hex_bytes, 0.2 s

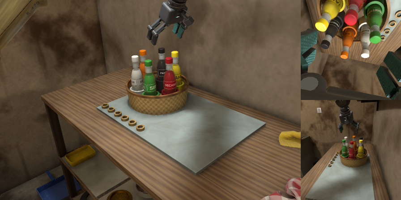R 38 259 1041, -28 87 42, -82 1 -57, 112. Camera 581, -3 45 89, 100 6 0

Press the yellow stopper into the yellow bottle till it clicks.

80A8047F9800800801000
